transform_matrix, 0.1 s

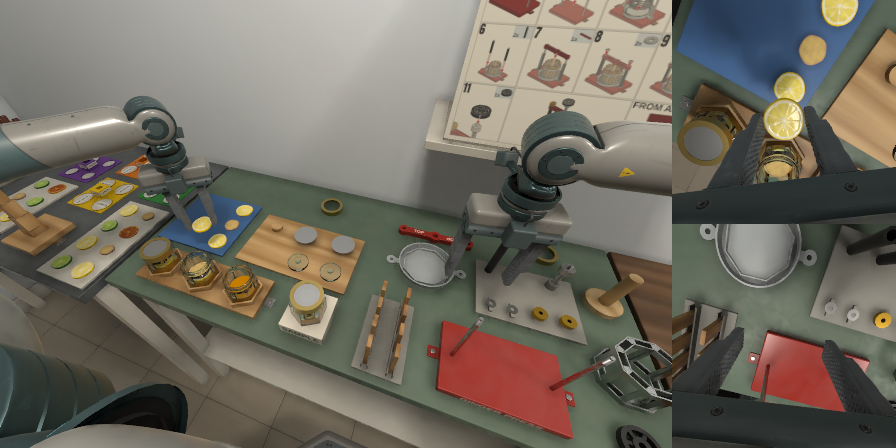R 502 -121 158, 0 0 -100, 15 -99 0, 93. L 471 510 109, 1 1 -100, 63 -78 0, 48. Base. Head 20 45. Camera 131 30 587, 66 24 -71, 34 -94 0
right matrix: 0.989 0.150 0.000 0.502 0.150 -0.989 -0.001 -0.121 0.000 0.001 -1.000 0.158; gripper: 0.093
left matrix: 0.778 0.628 0.011 0.471 0.628 -0.778 0.008 0.510 0.013 0.001 -1.000 0.109; gripper: 0.048
base: 0.000 0.000 0.000
head: 0.348 0.785

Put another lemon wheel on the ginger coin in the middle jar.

right matrix: 0.989 0.150 0.000 0.502 0.150 -0.989 0.000 -0.121 0.000 0.000 -1.000 0.158
left matrix: 0.779 0.628 -0.001 0.407 0.628 -0.779 0.001 0.480 0.000 -0.001 -1.000 0.112; gripper: 0.046
